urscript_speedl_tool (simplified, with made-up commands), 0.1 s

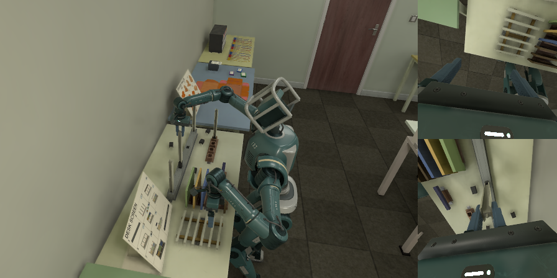R -122 1026 1471, 0 100 0, -99 0 16, 21. L 66 989 834, 0 100 0, 16 0 99, 110. Base. Camera 1342, 3 58 81, 100 -5 0

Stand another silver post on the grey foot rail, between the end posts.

right: speedl(in_tool([0.000, 0.000, 0.016, 0.00, 0.00, 0.00]), a=5)
right: rq_move(252)
left: speedl(in_tool([0.000, 0.000, 0.000, 0.00, 0.00, 0.00]), a=5)
left: rq_move(0)
set_base([0.000, 0.000, 0.00])
